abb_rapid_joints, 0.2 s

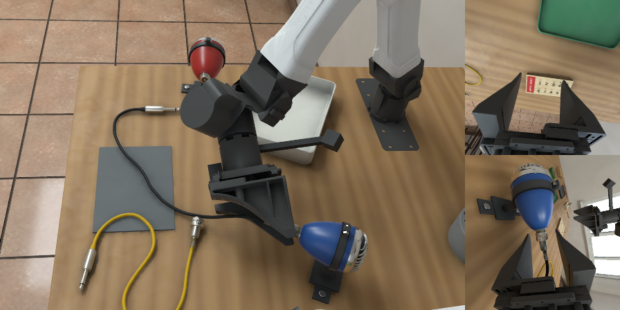R joints 26 22 124 -10 27 59, 321 13 76, -10 94 -33, 18 35 92, 48. L joints 0 26 75 80 89 1, 398 294 112, -2 -2 -100, -2 100 -2, 75. Camera 493 394 663, -14 -66 -74, -99 11 9
T_ROB_R: MoveAbsJ [25.7,22.3,124.2,-10.1,27.4,59.2], vmax, fine, tool0;
T_ROB_R: g_MoveTo 48.1;
T_ROB_L: MoveAbsJ [0.2,25.5,75.3,80.1,88.6,1.1], vmax, fine, tool0;
T_ROB_L: g_MoveTo 75.0;

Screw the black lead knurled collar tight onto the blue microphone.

T_ROB_R: MoveAbsJ [25.1,23.9,129.4,-29.7,23.5,66.2], vmax, fine, tool0;
